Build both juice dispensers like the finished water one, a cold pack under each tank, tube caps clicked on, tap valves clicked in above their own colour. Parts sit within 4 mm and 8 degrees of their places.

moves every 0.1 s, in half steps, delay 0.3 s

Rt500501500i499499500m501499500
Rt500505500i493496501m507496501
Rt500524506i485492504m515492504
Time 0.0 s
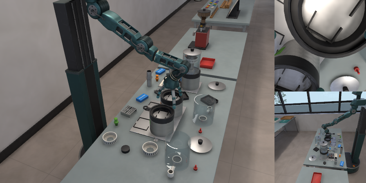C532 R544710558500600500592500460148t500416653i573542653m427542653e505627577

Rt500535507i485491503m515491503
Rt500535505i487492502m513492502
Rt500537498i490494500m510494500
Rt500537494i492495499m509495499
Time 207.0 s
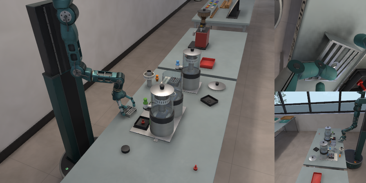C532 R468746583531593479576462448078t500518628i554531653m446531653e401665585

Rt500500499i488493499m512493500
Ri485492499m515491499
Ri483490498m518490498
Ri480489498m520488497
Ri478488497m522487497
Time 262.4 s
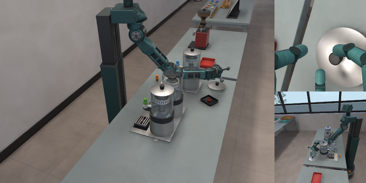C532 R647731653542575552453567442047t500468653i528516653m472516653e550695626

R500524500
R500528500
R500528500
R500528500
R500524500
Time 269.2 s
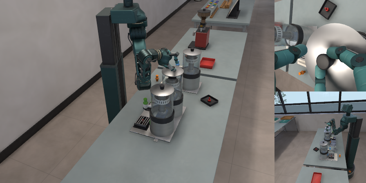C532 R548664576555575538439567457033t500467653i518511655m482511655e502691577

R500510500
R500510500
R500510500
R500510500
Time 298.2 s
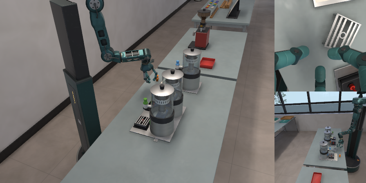C532 R516725646525596493540483410031t500473651i519511650m481511650e443659626

R500528500e500532500
R502514499e500518500
R500504500
hold
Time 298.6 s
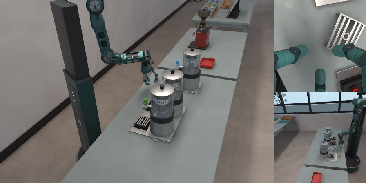C532 R516730646525596493540483410046t500468653i527516653m473516652e443664626

hold
hold
R508494521502508499500
R515488544505516497500
R524480566507526496500
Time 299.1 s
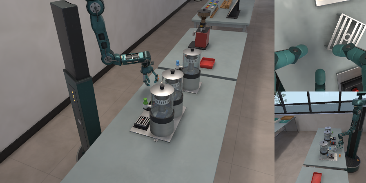C532 R516730646525596493540483410047t500468653i527516653m473516652e443665626

R529476579510532497500
R534472588513536495500
R533474591513536495500
R532476589513536495500
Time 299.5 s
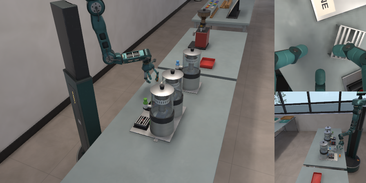C532 R520727658526596493524486404047t500468653i527516653m473516652e446664628

R531482587512536494500
R525494577512532494500
R521506563511526495500
R512522537506516499500
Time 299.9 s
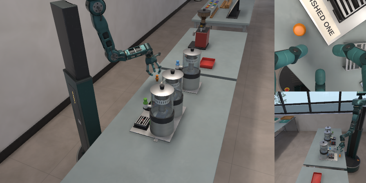C532 R528722679528596494495496400047t500468653i527516653m473516652e452663633

R505530513
R500522500502502499500
hold
hold
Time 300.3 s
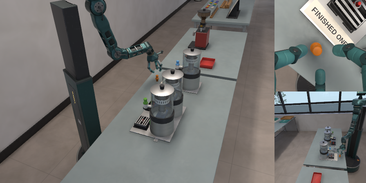C532 R530725685528596495485499401047t500468653i527516653m473516652e455662637

hold
R502518499t500503500i497498500m502499501
R502536499t500505500i495497500m504498501
R502544499t500505500m504498500
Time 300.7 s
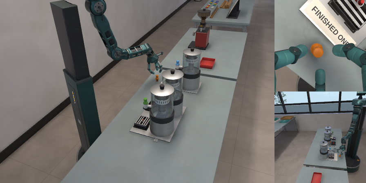C532 R530726685529596495485500401047t500468653i527516653m473516652e455662637

R502540499500498500500t500505500i495497500m505497500
R500534500t500505500i495497500m505497500
R500526500t500505500i495497500m505497500
R500514500t500505500i495497500m505497500
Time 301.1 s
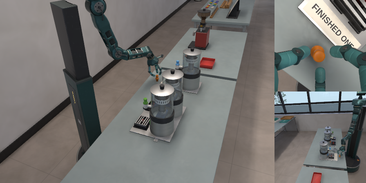C532 R530734685529596495485500401036t500474653i522513653m477513653e456661638

Rt500505500i495497500m505497500
Rt500505500i495497500m505497500
Rt500505500i495497500m505497500
Rt500505500i499499499m501499499
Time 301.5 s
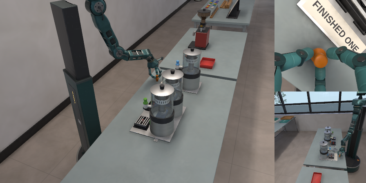C532 R530738685529596496486500401022t500480653i516509653m483510653e458661638

Rt500511495i485491491m515491491
Rt500521487i471483479m529483479
Rt500529479i463479467m538478467
Ri465480469m537479468
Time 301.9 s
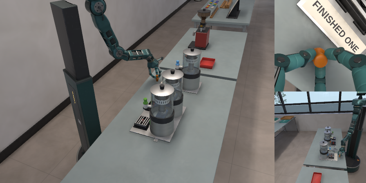C532 R530738685529596496486500401016t500484653i514508653m485509653e457661638

Rt500527482i465480470
R500496500
R500474500
R500450496500502500500
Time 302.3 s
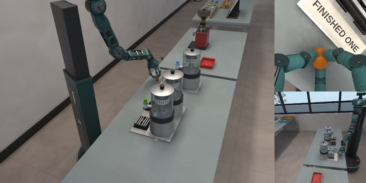C532 R530738685529596496486500401013t500486651i512507651m486508652e457661638

R499432476501506502500
R497426450502512504500
R495434424502518504500
R496444408502522504500
